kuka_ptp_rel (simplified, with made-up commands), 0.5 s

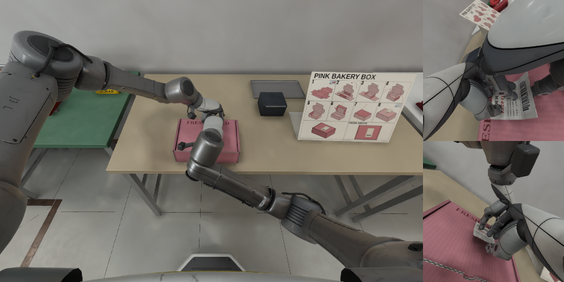R joints 28 9 -56 104 -28 -90 68, 601 -1 123, 37 -7 -93, 92 -13 37, 16, tips 16 33 134, 25 63 137, 7 67 135, -11 45 64. L joints 86 35 -116 74 -35 16 127, 670 -5 101, 3 -1 -100, -40 92 -2, 27, tips 15 -29 134, 26 -71 136, 6 -73 136, -11 -43 72. Torso joints 767. Base. Head 0 52. Camera 130 1 679, 61 0 -79, 0 -100 0

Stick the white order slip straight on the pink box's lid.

R: PTP_REL {A1 0.02, A2 -0.07, A3 -0.04, A4 -0.17, A5 -0.07, A6 0.09, A7 0.08}
R: GRIP(32.3)
R: SET_thumb({thumb_x -1.3, thumb_y -3.6, thumb_z 0.3})
R: SET_index({index_x -0.3, index_y -0.6, index_z -1.3})
R: SET_ring({ring_x 0.1, ring_y -1.6, ring_z 4.0})
L: PTP_REL {A1 0.62, A2 0.19, A3 -0.18, A4 0.43, A5 0.06, A6 0.04, A7 0.37}
L: GRIP(35.3)
L: SET_thumb({thumb_x 0.5, thumb_y 1.0, thumb_z 0.6})
L: SET_index({index_x -0.4, index_y -0.8, index_z -1.1})
L: SET_middle({middle_x 0.1, middle_y 0.0, middle_z -1.1})
